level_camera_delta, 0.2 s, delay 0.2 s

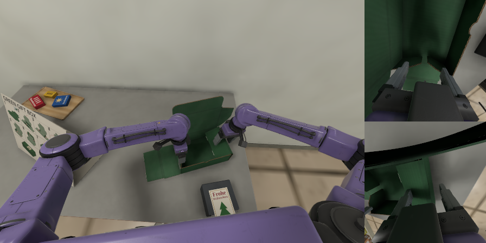R 199 653 352, -23 97 -3, 94 23 26, 71. L -14 636 288, 1 100 0, 25 0 -97, 83. Base. Head -7 54. Camera 720, 0 81 58, 100 0 0

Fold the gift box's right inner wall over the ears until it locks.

R491529523535505492476 L498516499500500501501 B500500500 E500500
